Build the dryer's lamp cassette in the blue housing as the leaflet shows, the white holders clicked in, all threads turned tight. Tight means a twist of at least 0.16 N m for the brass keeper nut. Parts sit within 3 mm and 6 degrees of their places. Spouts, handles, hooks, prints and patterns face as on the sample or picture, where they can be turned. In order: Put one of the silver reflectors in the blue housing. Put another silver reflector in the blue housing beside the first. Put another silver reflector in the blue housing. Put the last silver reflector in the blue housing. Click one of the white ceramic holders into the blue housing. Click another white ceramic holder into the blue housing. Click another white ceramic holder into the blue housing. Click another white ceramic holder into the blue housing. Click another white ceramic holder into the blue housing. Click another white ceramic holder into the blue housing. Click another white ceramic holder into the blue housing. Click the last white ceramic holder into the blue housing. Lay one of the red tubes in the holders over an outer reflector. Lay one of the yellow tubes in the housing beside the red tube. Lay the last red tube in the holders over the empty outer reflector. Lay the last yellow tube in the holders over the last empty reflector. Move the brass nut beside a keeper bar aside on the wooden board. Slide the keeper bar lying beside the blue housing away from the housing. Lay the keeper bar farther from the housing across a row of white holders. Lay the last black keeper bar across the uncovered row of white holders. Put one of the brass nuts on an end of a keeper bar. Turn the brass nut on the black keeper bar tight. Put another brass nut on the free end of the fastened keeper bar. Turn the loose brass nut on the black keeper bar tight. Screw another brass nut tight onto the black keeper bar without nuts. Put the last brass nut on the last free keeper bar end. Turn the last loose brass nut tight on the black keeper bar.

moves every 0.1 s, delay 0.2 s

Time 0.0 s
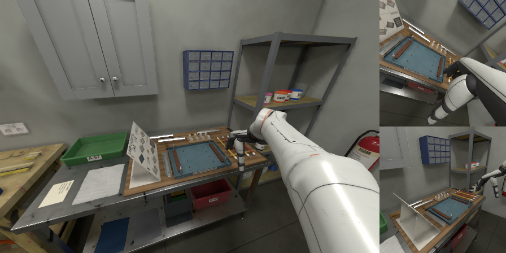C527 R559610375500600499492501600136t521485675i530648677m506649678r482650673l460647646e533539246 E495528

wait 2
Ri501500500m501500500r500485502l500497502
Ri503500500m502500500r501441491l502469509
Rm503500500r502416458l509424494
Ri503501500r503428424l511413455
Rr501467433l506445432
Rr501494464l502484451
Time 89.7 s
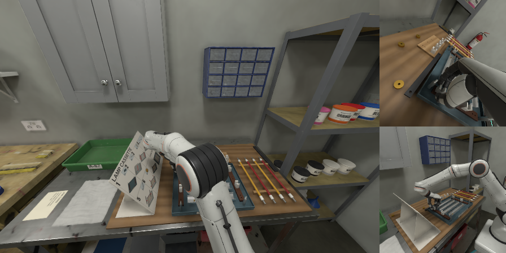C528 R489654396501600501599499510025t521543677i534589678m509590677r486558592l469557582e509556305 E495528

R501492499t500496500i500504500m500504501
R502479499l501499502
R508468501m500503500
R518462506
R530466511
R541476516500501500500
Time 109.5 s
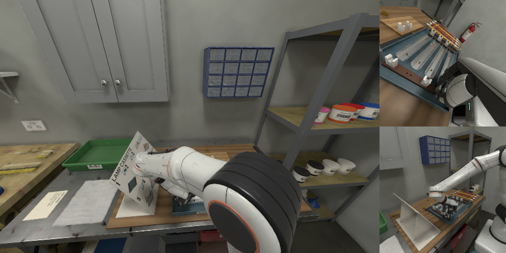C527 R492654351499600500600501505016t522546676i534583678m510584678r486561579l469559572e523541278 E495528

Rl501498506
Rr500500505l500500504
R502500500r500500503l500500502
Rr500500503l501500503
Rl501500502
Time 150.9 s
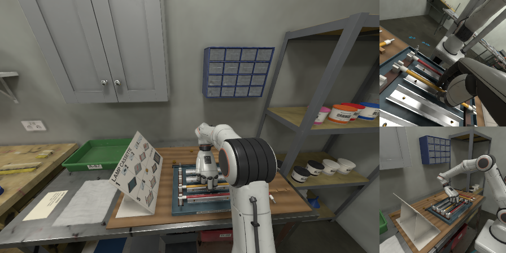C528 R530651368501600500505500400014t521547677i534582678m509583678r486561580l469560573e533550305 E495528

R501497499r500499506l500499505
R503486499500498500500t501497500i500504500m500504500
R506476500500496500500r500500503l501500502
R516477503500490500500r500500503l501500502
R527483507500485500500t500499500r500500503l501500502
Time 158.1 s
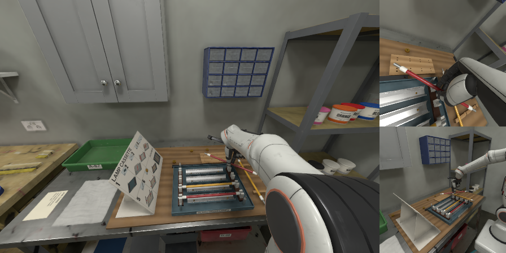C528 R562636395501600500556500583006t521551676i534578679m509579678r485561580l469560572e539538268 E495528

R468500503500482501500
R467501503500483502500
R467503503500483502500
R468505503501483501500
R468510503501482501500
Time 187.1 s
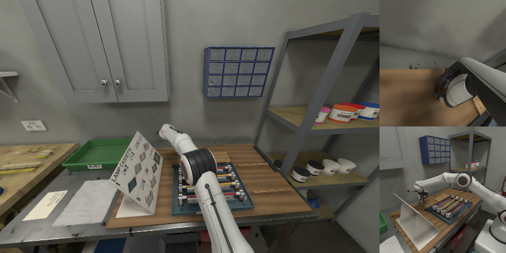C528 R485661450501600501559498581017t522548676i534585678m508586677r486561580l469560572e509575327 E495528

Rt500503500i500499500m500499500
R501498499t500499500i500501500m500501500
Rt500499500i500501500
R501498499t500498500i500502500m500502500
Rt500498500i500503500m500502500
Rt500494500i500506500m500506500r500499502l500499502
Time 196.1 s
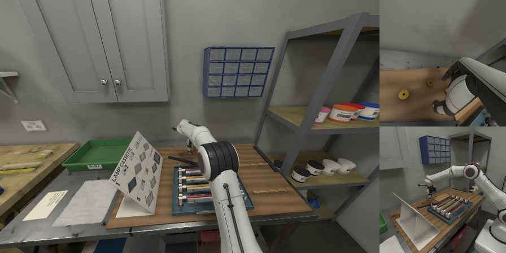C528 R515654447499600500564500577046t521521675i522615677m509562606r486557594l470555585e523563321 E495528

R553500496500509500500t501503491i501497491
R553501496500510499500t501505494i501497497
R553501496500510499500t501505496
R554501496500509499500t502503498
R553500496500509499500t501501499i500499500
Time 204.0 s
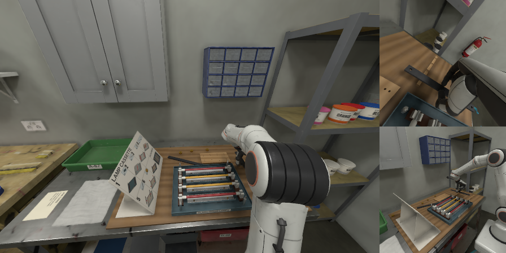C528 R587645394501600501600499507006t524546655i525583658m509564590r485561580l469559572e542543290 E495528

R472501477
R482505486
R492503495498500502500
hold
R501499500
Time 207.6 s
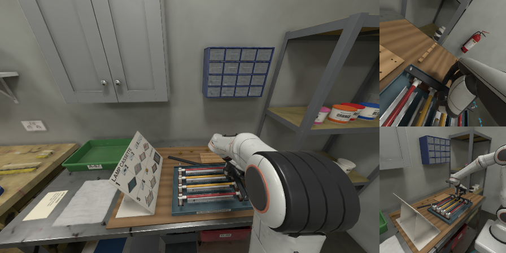C528 R570652381500600500600500507018t524538654i524592657m509562595r486559583l469557575e538540281 E495528

R498493501500499500500t500498500i500504500m500499507r500500504
R494483504500497500500t500496501m500499506r500500503
R483481510500493499500t500497500l500500502
R469486519500487500500r500500503l500500502
R460493524500483500500i499501500r500500503
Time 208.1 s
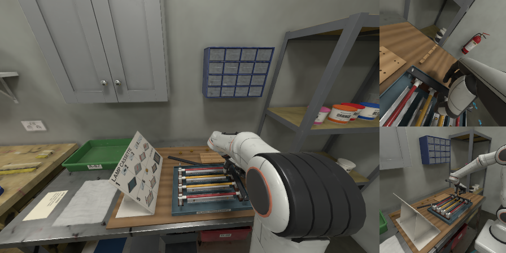C528 R568647382500600500599500510023t524536655i524598657m509562604r486557590l469556582e538540280 E495528

R459496526500482500500l501499501
R459497526500482501500
R459497526501482501500r500500501
R458497527501481501500
R459497526501482501500
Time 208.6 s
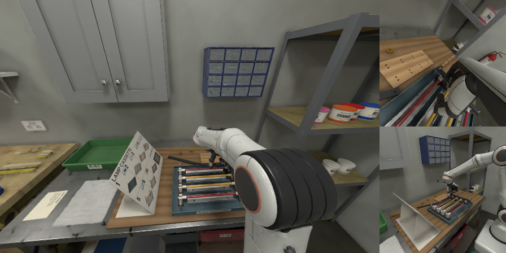C528 R546644396501600499591500541024t524535654i523599657m509562605r486557593l470555584e535541283 E495528

R458497526501482501500
R458498527501481501500
R459500527501481501500
R459502526501482502500
R458504526501482502500
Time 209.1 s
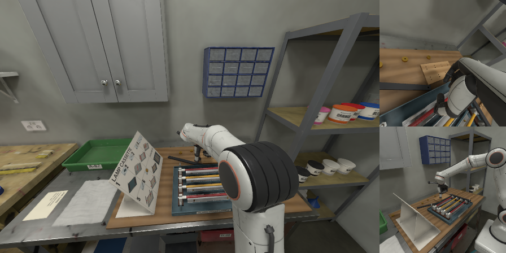C528 R523643411501600499572500570024t524535654i523599657m509562605r486557594l470555584e530543290 E495528

R459507526502482501500
R461514525502483501500
R463522524501483501500
R471528519501486502500
R483529511502492502500
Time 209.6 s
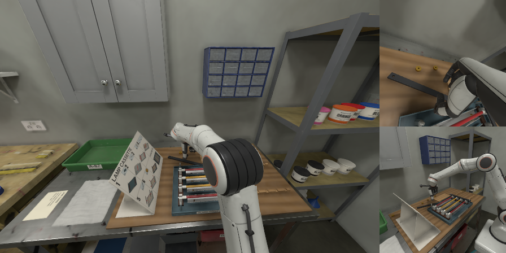C528 R500648426501600499544500590024t524535654i523599657m509562605r486557594l470555584e524549301 E495528

R493521504502496502500
R499510500
hold
hold
hold
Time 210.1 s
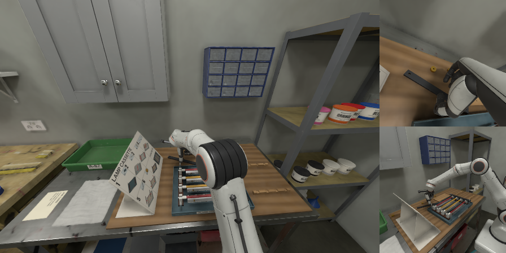C528 R493659430500600500534500594024t524535654i523599657m509562605r486557594l470555584e521554308 E495528

hold
hold
R502499499
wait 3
R500506497t501505500i501495500
R500513496500499500500t500504499i501496498m500500499r500500499l500501499
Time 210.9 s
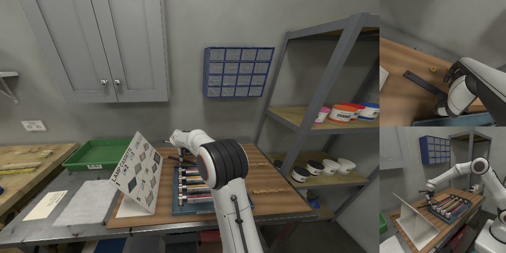C528 R494659430499600500534500594024t524535654i523599657m509562605r486557594l470555584e521554308 E495528

R501516496t500502500i500498500m500500501r499500500l500501500
R501513498i500498500m499500500r499500500
R501508499t500505498i501493498m500500497r500500497l501500498
Rt500499500i500499500m499500500r501500500l501500501
Rt501505499i501495499m500500499r500500499l501500499
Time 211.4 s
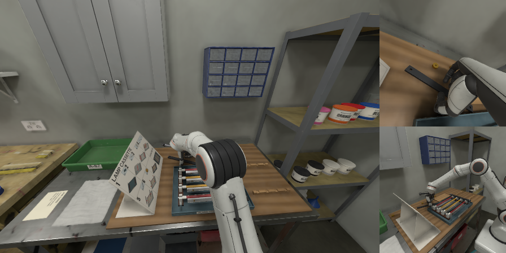C528 R494666429500600500533500594019t524538654i524595656m509562605r485557593l470556584e520555309 E495528

Rt500499502i499502502m500500503r500500502l500500502
Rt500501501i500499501
Rt500503501i500496501
Rt500505500
Ri501495500
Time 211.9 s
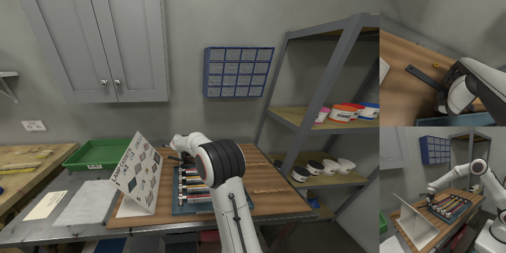C528 R494666429500600500533500594015t524541654i524592657m509562605r486557593l470556585e520555309 E495528

Rt500503500i501495500
Rt500502500i501495500
Rt500502500i500495500
Rt500499500i500499500
Rt500504498i500495497m500500498r500500498l500500498
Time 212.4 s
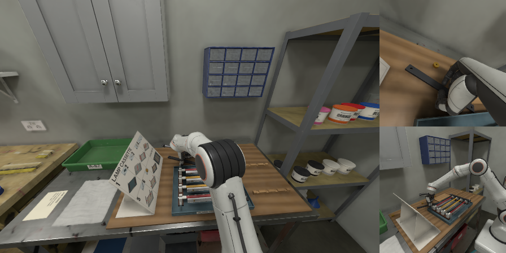C528 R494666429500600500533500594005t524546655i526584657m509562606r486557594l470556585e520555309 E495528

Rt501510495i502490494m500499495r500500496l501500496
Rt502515493i503486492r500500496
Rm500500495r500500496l501501496
Rt501516493i502485492m500500495r500500496l501501496
Rr500500496
Rm500500496r500501496l500501497
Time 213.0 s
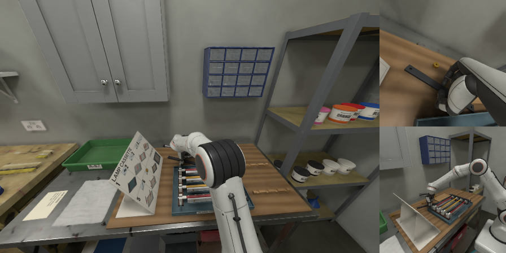C528 R494666429500600500533500594005t525546655i527583657m509561600r486557589l470556580e520555310 E495528

R501499499m500500496r500501496l500501497
R501496499
R501491499m500500496r500501496l500501497
R500481502500503500500
R498473503500506500500i503485493m500501497r499502498l500501498
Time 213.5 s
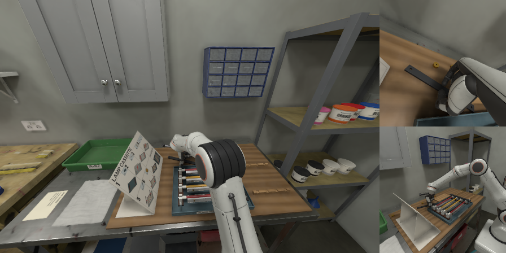C528 R494666429500600500533500594005t524546655i525583657m509561594r486558583l470558575e520555309 E495528

R495467497500510500500
R493466488500513500500m500502498r499502499l500501499
R495472478500516500500
R498481471499517499500
R499485467499517499500
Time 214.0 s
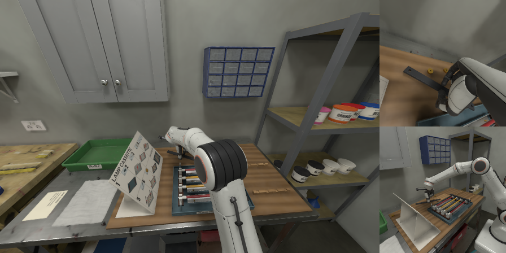C528 R491651427499600501549500587005t524546655i526583657m509563589r486560580l469560573e519552304 E495528

R500487466499517500500
R501489466499518500500
R502491466499518499500
R501492466498517499500
R501493466498517500500
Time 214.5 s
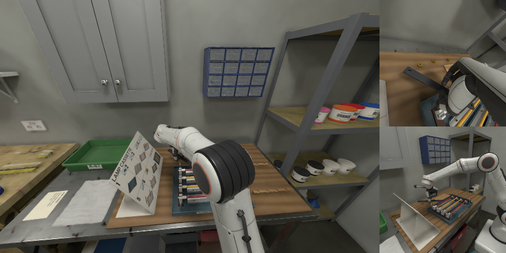C528 R490644411499600501573500569006t524546655i526583657m509563589r486560580l469560573e518548297 E495528

R501495466498518500500
R501496468499517500500
R501497468499517500500
R502499467498518500500
R501501467498518500500
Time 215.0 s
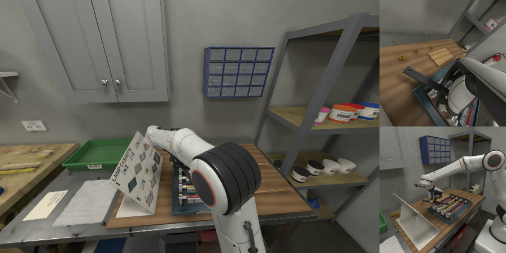C528 R490641393499600502591500542006t524546655i526583657m509563589r486560580l469560573e518546291 E495528

R501503470498517499500
R501507475498514499500
R501511481499510500500
R501508489499506500500
hold
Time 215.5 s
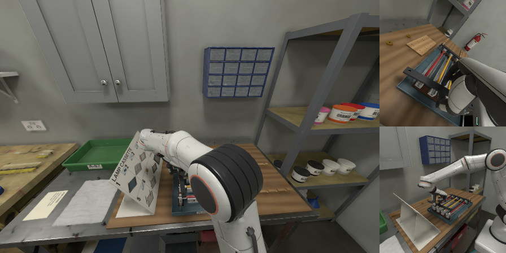C528 R490642377500600501599500511006t524546655i526583657m509563589r486560580l469560573e517545289 E495528

hold
Rt503516493m500501500r500501499
R502499499
R502501499501502500500
R502503500502504500500
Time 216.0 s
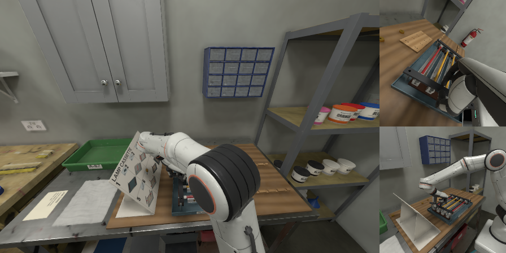C528 R490644375500600500600500506006t524546655i526583658m509564589r486560580l469560572e516546290 E495528

R502506500
R502507499
R501505499
R501505499
hold
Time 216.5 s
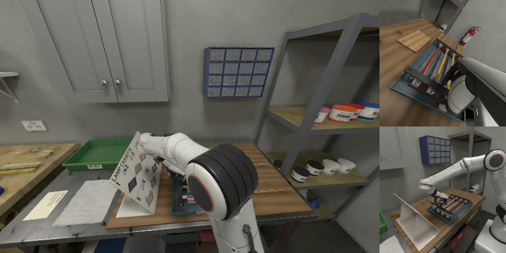C527 R491646375500600503600500503006t524546655i526583657m509564589r486561579l469560572e516546290 E495528

hold
R501502499
R501498499
R502495499500499500500
R502492499501498501500
R501493498501498501500
hold
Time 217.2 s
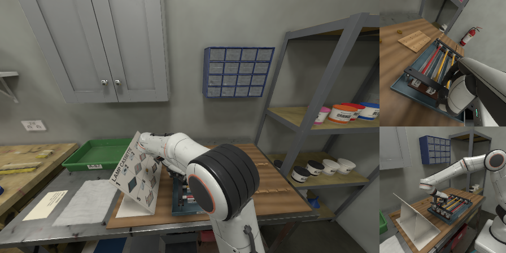C528 R491645375500600502600500504006t524546655i526583657m509564589r486561579l469560572e516546290 E495528

hold
hold
R501503500
R501506500499500499500
R501507500
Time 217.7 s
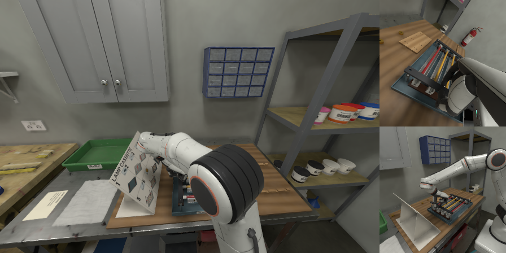C528 R490645375500600503600500505006t524546655i526583657m509564589r486561579l469560572e517545289 E495528

R501506500
hold
hold
R501499499
hold
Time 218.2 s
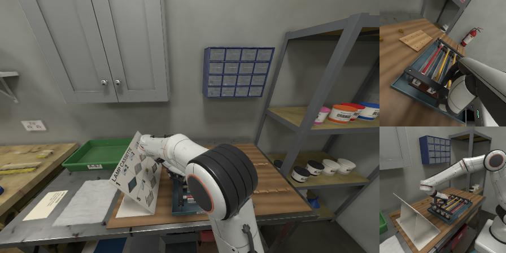C528 R491648375501600502600499505006t524546655i526583657m509564589r486561579l469560572e516546290 E495528

hold
R501502499
R501505499
R501507499
R501506499
R501503499
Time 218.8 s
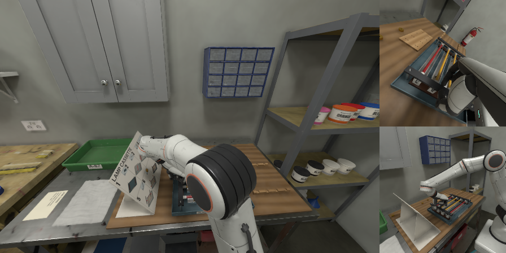C528 R491650375501600502600499505006t524546655i526583657m509564589r486561579l469560572e515546291 E495528

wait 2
Rt502508496i501493496
R502499499t500501500i500499500
Rt500499500i500501500
Rt500498500i500502500
Rt500497500i500503500
Rt500495500i499506500m500499503r500499502l500499502
Rt500492500i499510500m500498509r500498506l501497504
